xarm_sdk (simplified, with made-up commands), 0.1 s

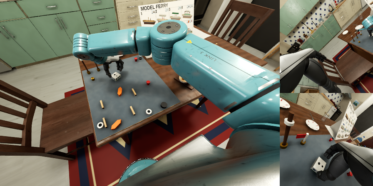R 643 -87 55, 0 0 -100, 45 -89 0, 54, tips 15 12 124, 24 81 126, 6 82 125. L 417 380 400, 0 0 -100, -100 0 0, 96, tips 15 12 123, 21 -106 124, 4 -106 125. Base. Head -26 54. Camera 202 -32 439, 52 -25 -81, -43 -90 0
right.set_servo_cartesian([642.9, -86.7, 55.3, -179.8, 0.1, 26.5])
right.set_gripper_position(480)
right.move_thumb(15.0, 12.3, 124.3)
right.move_index(24.0, 81.2, 125.6)
right.move_middle(6.5, 81.8, 125.4)
left.set_servo_cartesian([416.6, 379.7, 400.3, 180.0, 0.0, -90.0])
left.set_gripper_position(850)
left.move_thumb(15.2, 12.0, 123.1)
left.move_index(21.2, -105.7, 124.2)
left.move_middle(4.1, -106.2, 125.3)
base.move(0.0, 0.0, 0.0)
head.move(-25.7, 54.4)

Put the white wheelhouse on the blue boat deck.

right.set_servo_cartesian([643.1, -86.8, 52.4, -179.8, 0.0, 26.6])
right.set_gripper_position(483)
right.move_thumb(15.1, 12.0, 124.3)
right.move_index(24.0, 81.4, 125.6)
right.move_middle(6.4, 81.9, 125.3)
left.set_servo_cartesian([416.5, 379.8, 400.4, 180.0, 0.0, -90.0])
base.move(-0.1, -0.1, 0.0)
head.move(-25.6, 54.4)
